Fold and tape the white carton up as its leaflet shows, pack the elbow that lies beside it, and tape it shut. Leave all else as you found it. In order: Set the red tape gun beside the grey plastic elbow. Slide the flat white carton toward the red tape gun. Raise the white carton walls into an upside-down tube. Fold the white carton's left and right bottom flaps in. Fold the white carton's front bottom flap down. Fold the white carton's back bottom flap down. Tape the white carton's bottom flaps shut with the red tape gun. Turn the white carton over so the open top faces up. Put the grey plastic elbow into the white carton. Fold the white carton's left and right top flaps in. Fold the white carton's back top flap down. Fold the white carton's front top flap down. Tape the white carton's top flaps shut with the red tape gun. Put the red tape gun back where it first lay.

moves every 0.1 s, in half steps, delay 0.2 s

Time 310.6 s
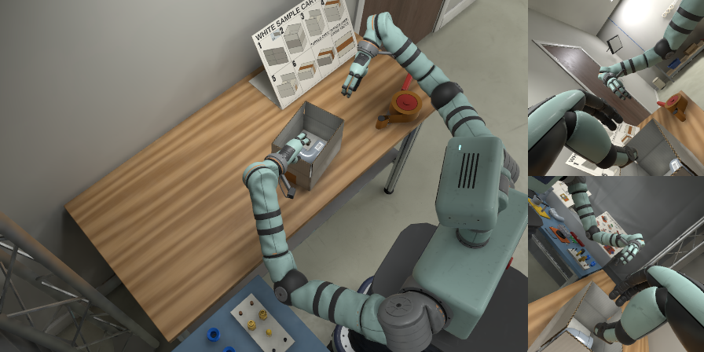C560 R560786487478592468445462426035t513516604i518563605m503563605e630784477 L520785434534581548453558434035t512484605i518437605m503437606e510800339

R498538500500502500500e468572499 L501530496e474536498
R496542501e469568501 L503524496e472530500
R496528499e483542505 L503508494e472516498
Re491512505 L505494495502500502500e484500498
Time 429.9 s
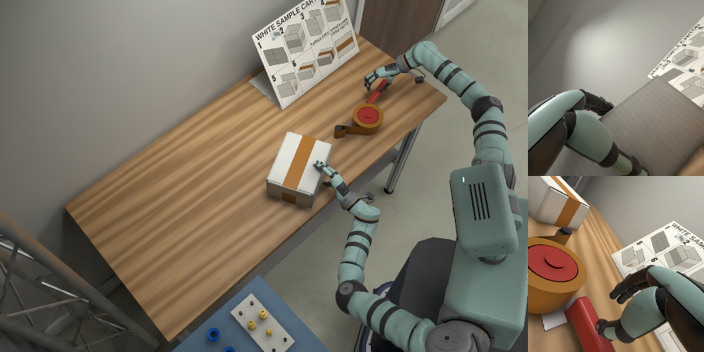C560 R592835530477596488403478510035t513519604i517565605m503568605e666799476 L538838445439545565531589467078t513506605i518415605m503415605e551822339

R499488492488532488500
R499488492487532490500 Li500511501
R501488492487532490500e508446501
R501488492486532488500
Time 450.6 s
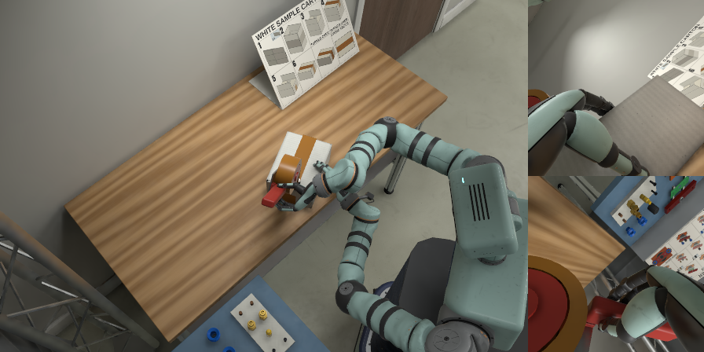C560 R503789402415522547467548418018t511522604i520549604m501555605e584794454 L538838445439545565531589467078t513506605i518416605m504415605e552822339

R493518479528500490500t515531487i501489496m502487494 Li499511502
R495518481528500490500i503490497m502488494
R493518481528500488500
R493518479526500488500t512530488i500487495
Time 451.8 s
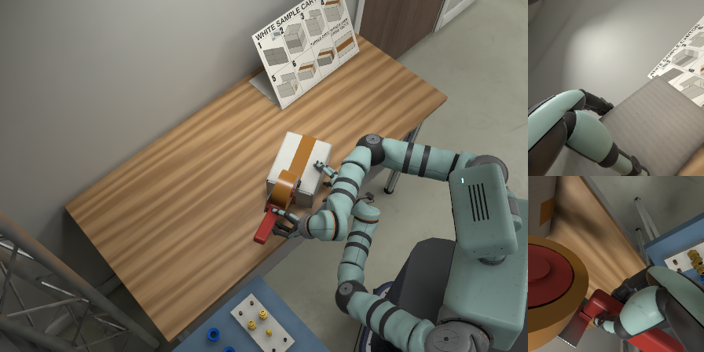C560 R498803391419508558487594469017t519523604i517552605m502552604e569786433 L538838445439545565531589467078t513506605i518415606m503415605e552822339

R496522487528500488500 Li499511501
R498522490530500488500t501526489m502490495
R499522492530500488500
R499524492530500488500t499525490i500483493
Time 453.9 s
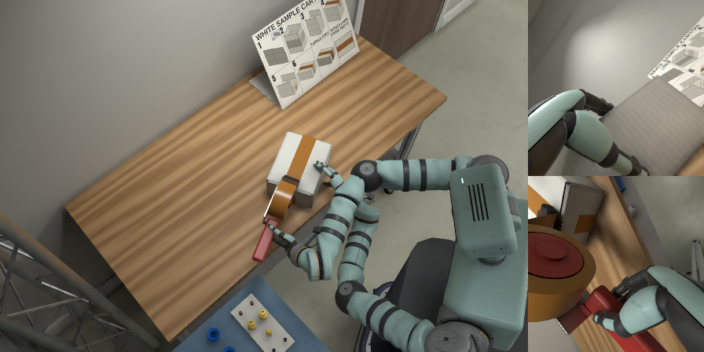C560 R496816387420494559508598521015t521525604i519554605m503550603e565788414 L538838445439545565531589467078t513506605i518415606m503415605e552822339

R495494481
R495498481t486524489i500480492 Li500511501
R493502481 Lm500510500
R495506483
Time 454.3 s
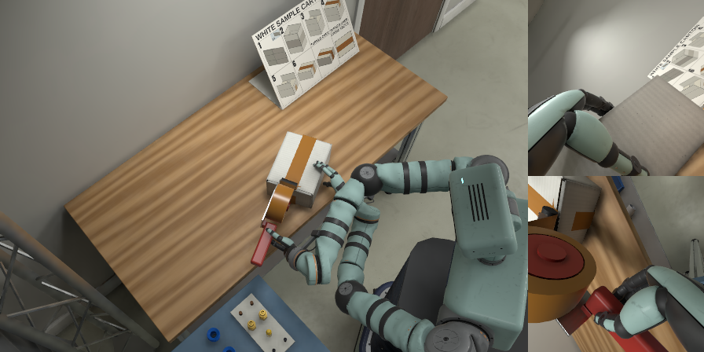C560 R495816384420494560508597521015t519525604i517554606m503550603e565788411 L538838445439545565531589467078t513506605i517415605m503415605e552822339

R498506490
R501508494
R501508496
R501504496t492525490i497483493m502489495
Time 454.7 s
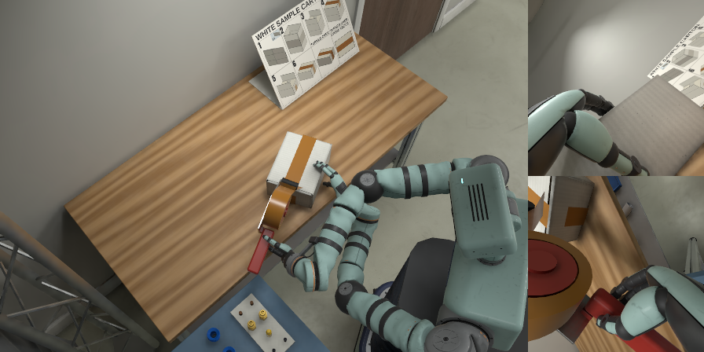C560 R493818380420494560508598521016t514524604i519553605m503552604e564789406 L538838445439545565531589467078t513506605i518416605m503415605e552822339

R502500498 Lm500510501
R502498500502498498500 Li499511503
Ri501482493m500490496
hold
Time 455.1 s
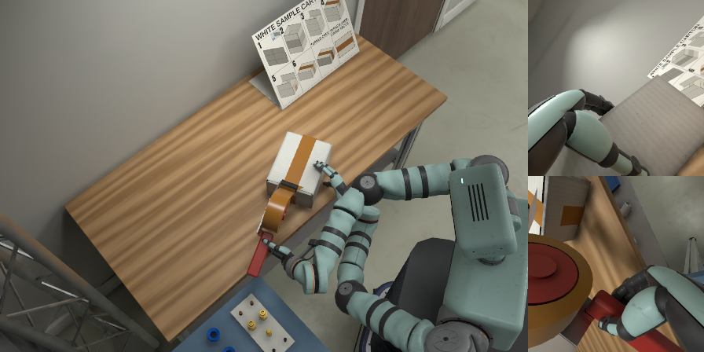C560 R493820379420494560508597521016t512524604i516553605m504553604e565790405 L538838445439545565531589467078t513506605i518416605m503415605e552822339

Li500512502
hold
hold
hold
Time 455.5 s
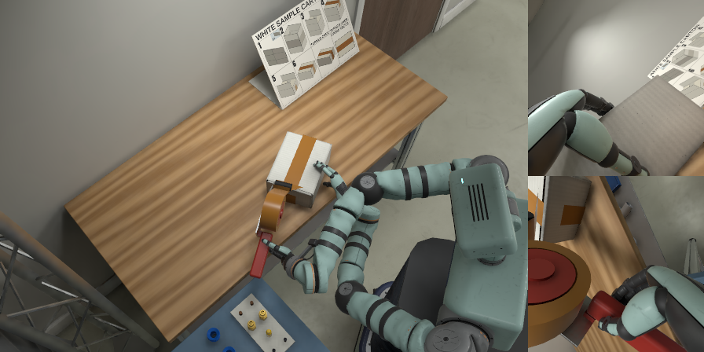C560 R493820379419494559508597521016t511524604i516553605m504552604e565790405 L538838444439545565531589467078t513506605i518415606m503415605e552822339

hold
Lm500510500
hold
hold
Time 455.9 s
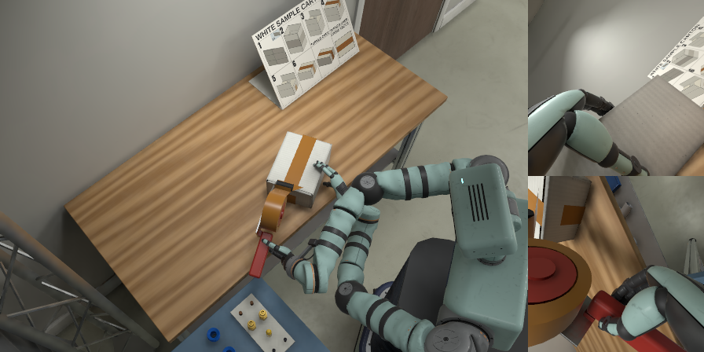C560 R493820379419494559508597521016t511524604i517553605m504552604e565790405 L538838444439545565531589467078t513506605i518415606m503415605e552822339

hold
hold
R500502502500504500500 Li499511501
R497510504496506499500t495525489m500491496
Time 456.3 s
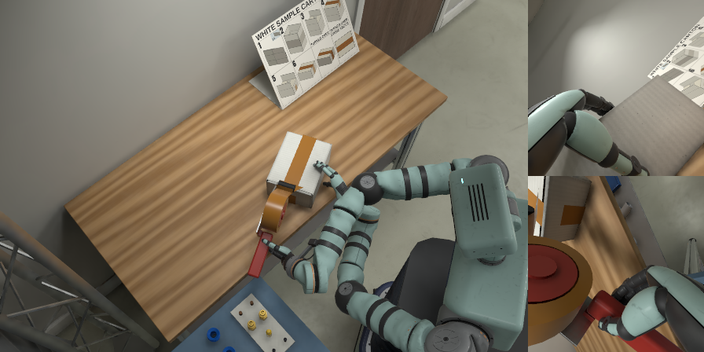C560 R493820379419494559508597521016t511524604i517553605m504552604e565790405 L538838445439545565531589467078t513506605i518416606m504415605e552822339

R497514506494506499500
R497514506494506499500
R499512504494504501500 Li499511502
R504510503494500501500
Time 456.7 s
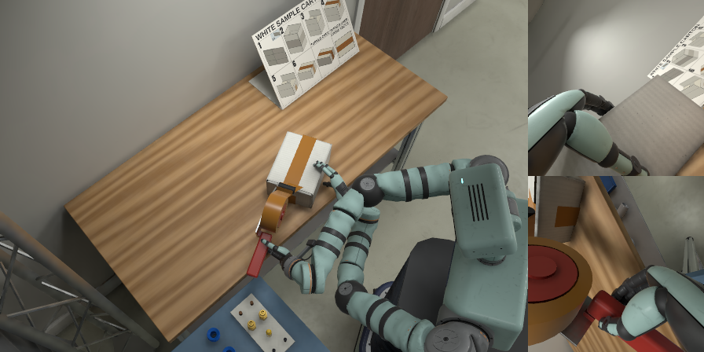C560 R492822380422496562509598517016t511524604i517553605m503553604e565791404 L538838445439545565531589467078t513506605i518416605m504415605e552822339

R506508503496498501500
R506508503496500501500
R504504503498500502500
hold
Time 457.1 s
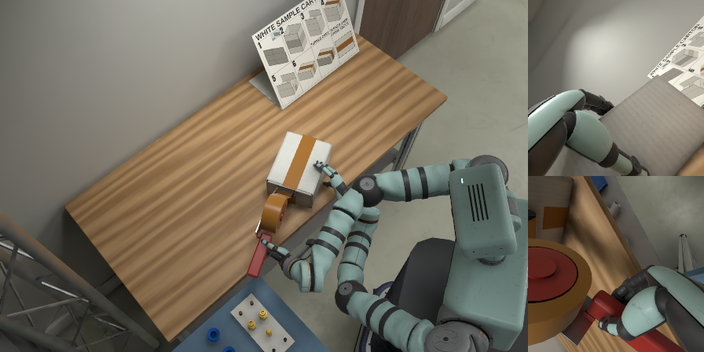C560 R492825380422499563508599512016t511524604i517553605m503552604e565792405 L538838445439545565531589467078t513506605i518415605m504415605e552822339

Li500511503
Lm500510501
hold
R505494505
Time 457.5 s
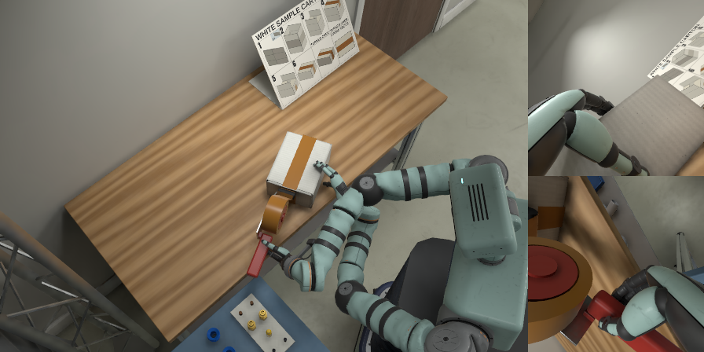C560 R493826381422499563507599510016t512524604i517553605m503552604e565793406 L538838445439545565531589467078t513506605i518415605m504415605e552822339

R509492507 Li499512502
R508494511 Lm499510501
R506494513
R506494513t496525489i500481492m501492497
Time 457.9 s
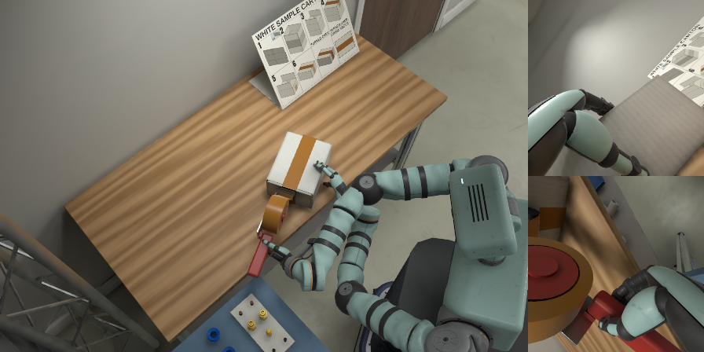C560 R493826381422499563507599510016t511524604i517553605m503552604e565793407 L538838444439545565531589467078t513506605i518415606m504415605e552822339

R506494513 Li499511501
Rm501494498
hold
Lm500510500
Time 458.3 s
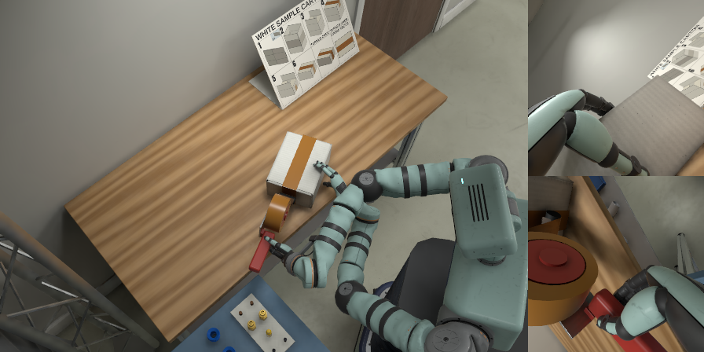C560 R494825383422499563507599510016t514524604i514554605m503551603e565793409 L538838445439545565531589467078t513506605i518416605m503415605e552822339

Rt491524490i503479492
R502498500504500499500
R502502500509500497500 Li500511502
R504506499513502494500
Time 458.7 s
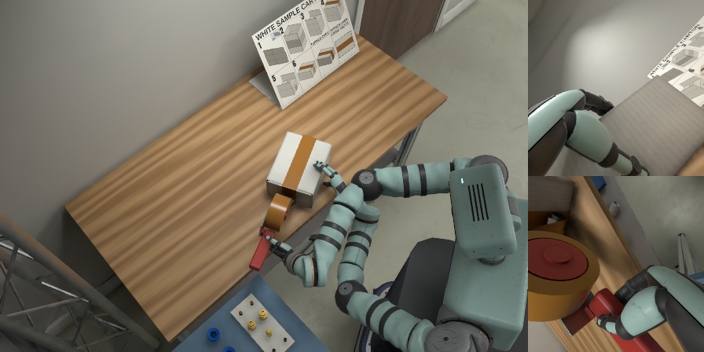C560 R494825383422499563507599510016t515525604i514554605m504551604e565793410 L538838445439545565531589467078t513506605i517416605m503415605e552822339

R504508499517502493500
R504508501517500493500
R504508499515500494500
R504508499515500494500 Li499511503
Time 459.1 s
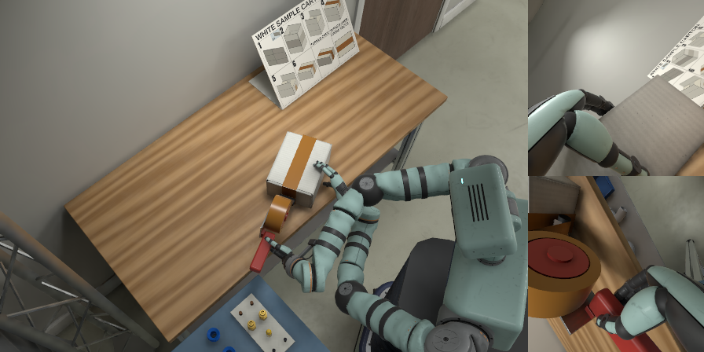C560 R494828383423496563511598519016t515524604i514554605m504551604e565794406 L538838444439545565531589467078t513506605i518415605m503415605e552822339

R502508498517500495500
R502506500515500494500
R504502501511500496500
hold
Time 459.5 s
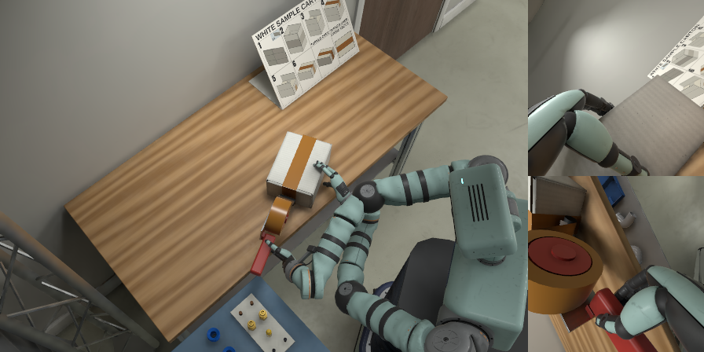C560 R494830382422493563514595528016t516524604i514554605m504551604e566795402 L538838444439545565531589467078t513506605i518415606m503415605e552822339

Li500512502
R501496504502500498500
Rt489525489i503478491m500495499 Li499512501
hold
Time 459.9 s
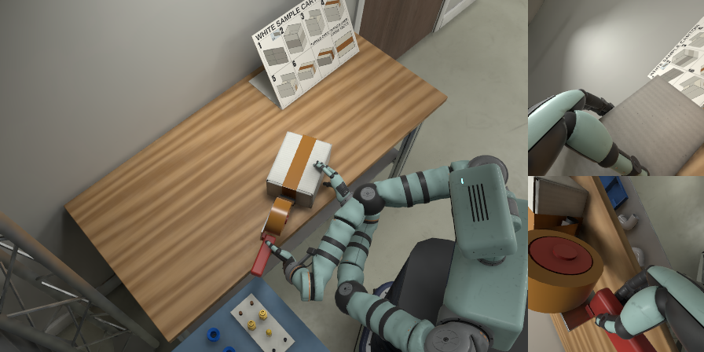C560 R495831381422492562515594531016t517524604i514554605m504551604e566796400 L538838444439545565531589467078t513506605i518415606m503415605e552822339

R503494505
R503486505i500479492m500497499
R503478505
R503476505
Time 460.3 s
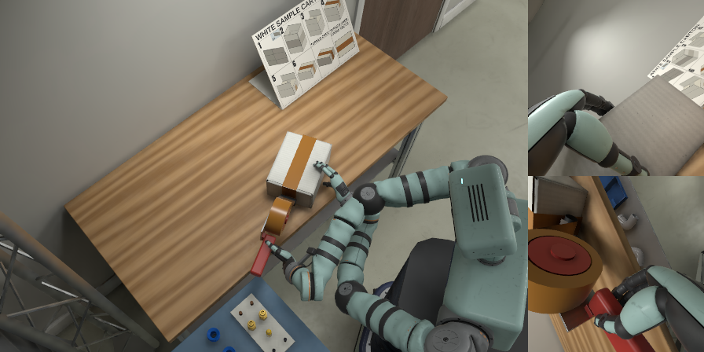C560 R495830381422493562515594530016t518523605i518555606m504549604e566796401 L538838444439545565531589467078t513506605i518416605m503415605e552822339

R503476507
R503476507i498480492
R501474504 Lm500509501
R501474504
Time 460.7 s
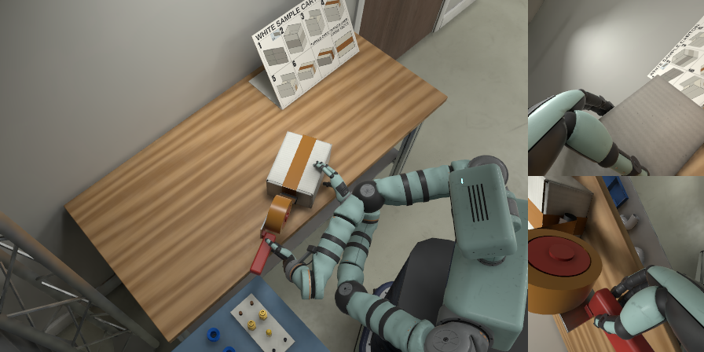C560 R495826381422493562515594530017t517523605i520555606m503549604e566794402 L538838444439545565531589467078t513506605i518416605m503415605e552822339

R503474507 Li500511502
R503476507
R503476505
R503482505
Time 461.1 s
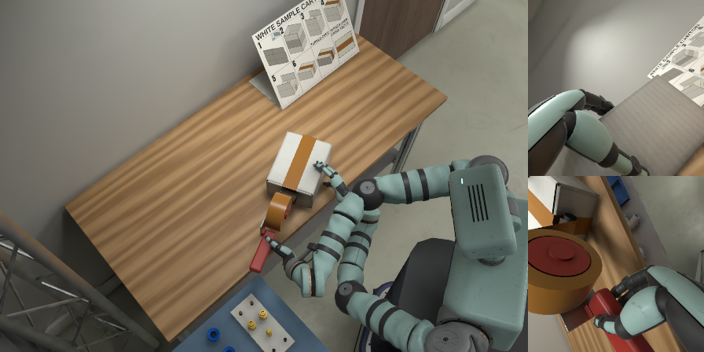C560 R495822381422493562515594530017t517523605i520555606m503549604e565792402 L538838444439545565531589467078t513506605i518415605m504415605e552822339

hold
Li499511503
Rt488527488m501499499
hold
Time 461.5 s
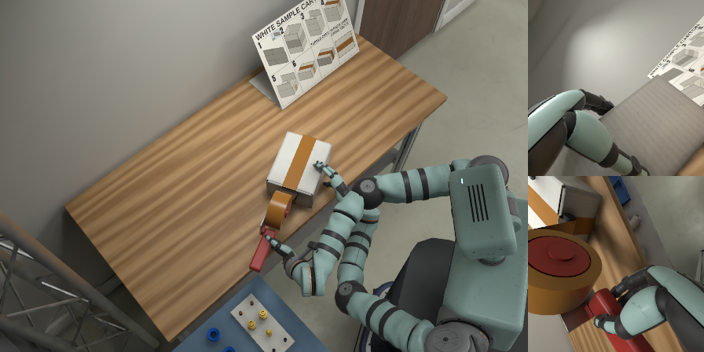C560 R495820381422493562515594530017t517523605i520555606m503549604e565791403 L538838444439545565531589467078t513506605i518415605m504415605e552822339

R503498507 Li499512502
R503502507507500497500
R501502508m500499500 Lm499510500
R503502509
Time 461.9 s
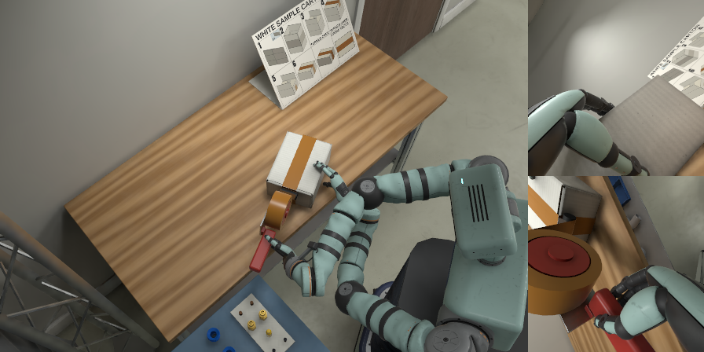C560 R495820381422493562515594530017t517523605i520555606m504550603e565791403 L538838444439545565531589467078t513506605i518415606m504415605e552822339

R503504509506500499500 Li499512501
R503508509
R503510507
R503508507 Li498511502
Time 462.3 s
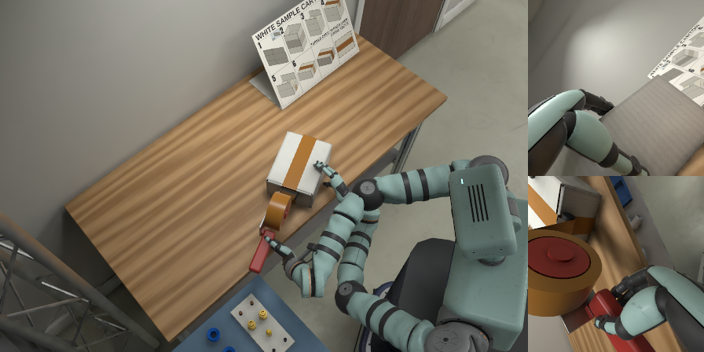C560 R494822381422492562515594532017t516522605i520555606m504550604e565792402 L538838444439545565531589467078t513506605i518416605m504415605e552822339

R503508509
R505508509505500497500
hold
R503498507
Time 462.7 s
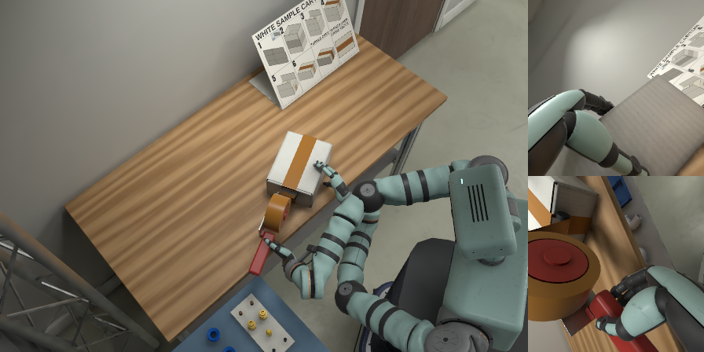C560 R494825381422492562515593532018t514522605i520554605m504550604e565793401 L538838445439545565531589467078t513506605i518415605m504415605e552822339

hold
hold
R503496509502502500500 L500510500
R503496509498502502500 L500512500i499512502
R505496509498500502500i497480492m500499500
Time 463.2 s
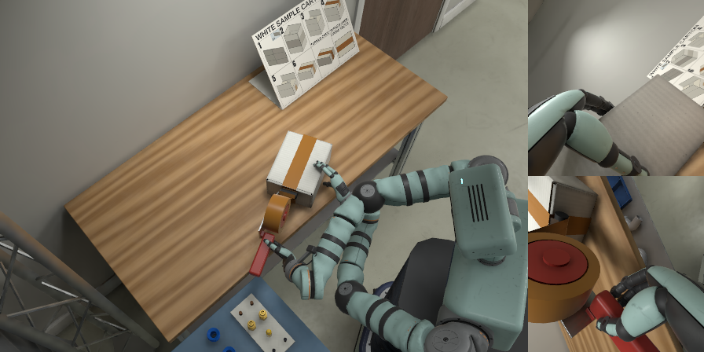C560 R494825381422492562516593532018t513522605i520555606m504550604e566794401 L538838445439545565531589467078t513506605i518415605m504415605e552822339

R505498509498500502500 Lm499511501
R503504509
R503508509 Li499514503m499512501
R503510509505500497500
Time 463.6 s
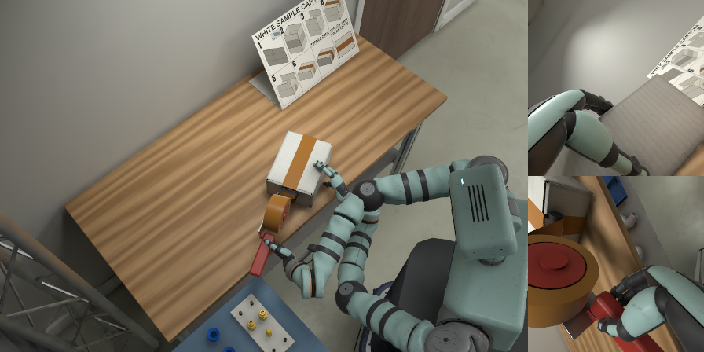C560 R495826381422493562514595528018t511522604i520554605m504551604e565794402 L538838445439545565531589467079t513506605i518414605m504414605e552822339

R503510509 Lm499513501
R503510509504500499500t497527489
R503510509 Li499515503
R503510509504500499500 Li499515502m499514501
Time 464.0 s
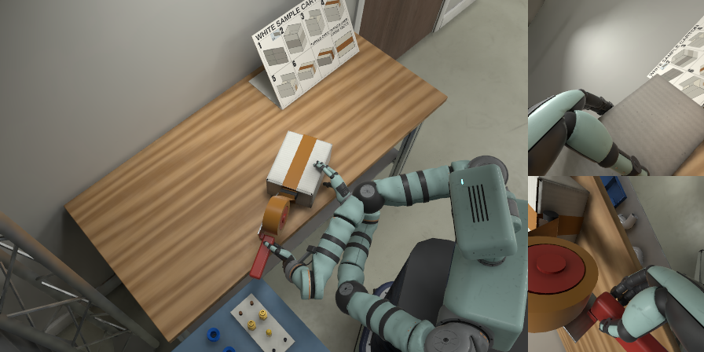C560 R495829381422493562515595529018t509523604i520554605m504552605e566795402 L538838444439545565531589467080t513506605i518414605m503414605e552822339

R504508511 Li499516502
R504504511t500526490i497480492m500496499
hold
R503496509 Li498516502m499514500
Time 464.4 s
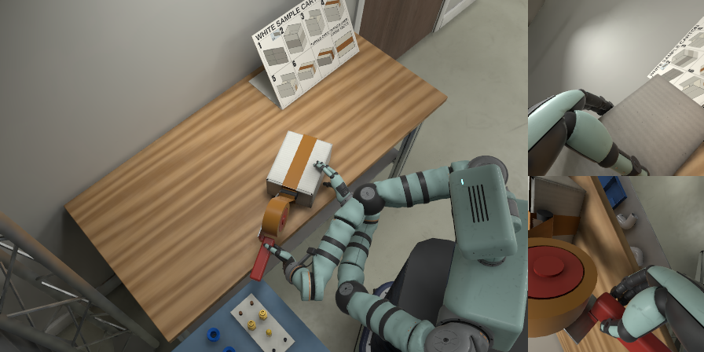C560 R495832381422493562515594530018t508523604i519554605m504552605e566797401 L538838445439545565531589467079t513506605i518415605m504414605e552822339

Rt502526490i500479492
hold
R501496506496500501500 Lm499514500
R501496504491500505500t504526490i503478491m500494498
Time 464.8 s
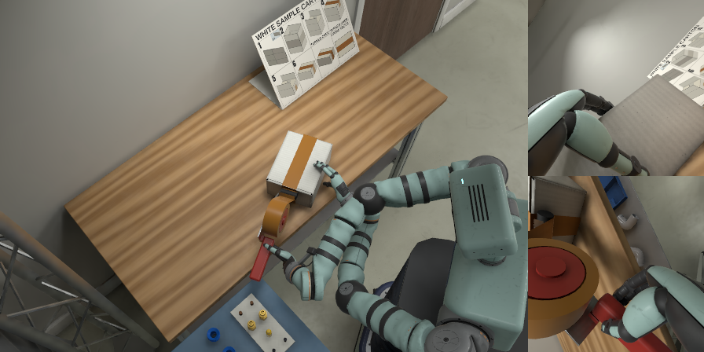C560 R495832382422493562515594530018t507523604i514554605m504553605e566797401 L538838445439545565531589467079t513506605i517415605m503415605e552822339

R503496505489500504500
R503496505487500504500
R502496502487500506500e497492518 Li500516503m500514500
R500494500489500506500
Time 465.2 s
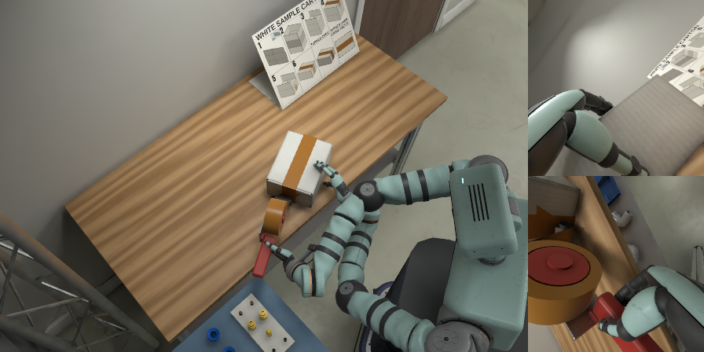C560 R495832383422495563512597523018t512523604i513555605m503552605e566797403 L539838445439545565531589467078t513506605i517415605m503415605e552822339

L498510498
R502496500498500500500 Lm500515500
Li499517502
hold
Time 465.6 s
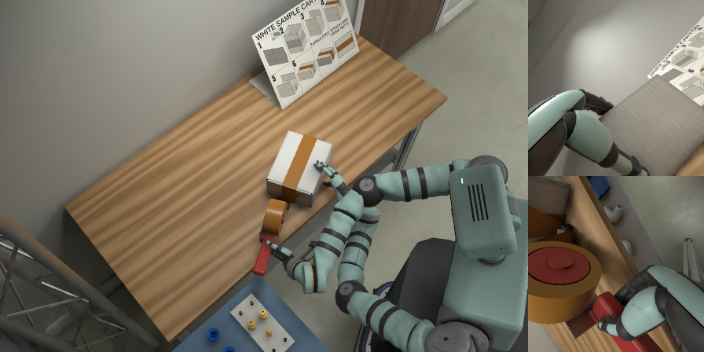C560 R495832383422497563509598516018t512523604i513555605m503552605e566796406 L539838445439545565531589467079t513506605i518415605m503415605e552822339

R500494500
R499484494498500502500
R498474486495500503500 Lm500515500
R500466484495500503500
R502460484496500501500
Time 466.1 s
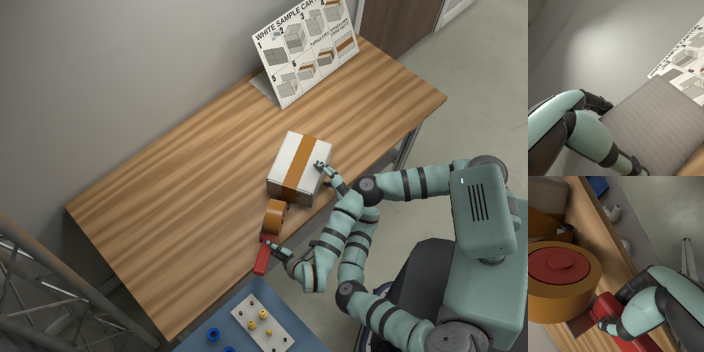C560 R495830382422498563509599514018t512523604i513555605m503552605e566795407 L538838445439545565531589467078t513506605i518415605m503415605e552822339

R506452487496500501500 Li499517502
R510444487495500503500t496526489i504476490m501496499
R512440490495500503500
R513440492498500502500
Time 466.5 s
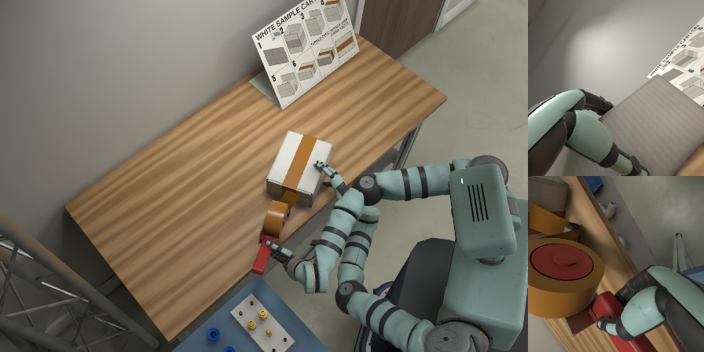C560 R495823378422500563507599509018t513523604i512555605m503552605e565792406 L538838445439545565531589467078t513506605i518415605m504415605e552822339

R515440494i500478491 Lm500516501
R515444494 Li500518503
R515446496e498456502
R514452498t500525490i496480492m500494497e497446504
